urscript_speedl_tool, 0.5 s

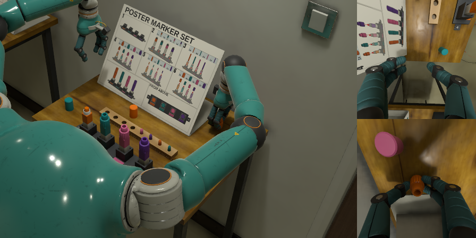R 209 1044 1140, -6 100 5, -61 0 -79, 21, tips 0 -20 145, 12 18 146, -12 18 147. L -228 898 1281, 1 100 0, -62 1 -79, 43, tips 0 31 146, 12 -29 147, -12 -29 147. Base. Camera 1069, 5 67 74, 100 -7 0

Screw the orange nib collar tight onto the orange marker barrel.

speedl(in_tool([0.004, 0.162, -0.136, -0.06, -0.01, -0.70]), a=5) # right
rq_move(243) # right
set_thumb([0.000, 0.000, 0.000]) # right
set_index([0.000, -0.003, -0.001]) # right
set_middle([0.000, -0.003, -0.002]) # right
speedl(in_tool([0.000, 0.000, 0.000, 0.00, 0.00, 0.00]), a=5) # left
rq_move(169) # left
set_thumb([0.000, 0.000, 0.000]) # left
set_index([0.000, 0.000, 0.000]) # left
set_middle([0.000, 0.000, 0.000]) # left
set_base([0.000, 0.000, 0.000])
